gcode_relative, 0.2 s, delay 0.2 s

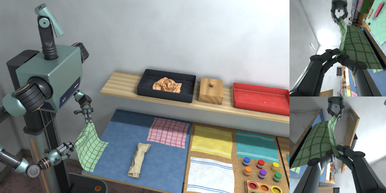R 152 -116 938, 50 87 2, -3 0 100, 0, tips 0 -7 146, 12 4 148, -12 1 146. L 151 103 937, 50 -87 2, 3 0 -100, 0, tips 0 5 146, 12 -4 147, -12 -2 147. Base. Camera 754 -1015 1975, -18 80 -56, 97 23 2

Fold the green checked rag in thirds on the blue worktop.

T1 G91 G1 X2.2 Y0.1 Z-3.5 A0.2 B1.5 C0.0 S0.0
T2 G91 G1 X2.2 Y0.0 Z-3.5 A0.2 B1.5 C0.0 S0.0
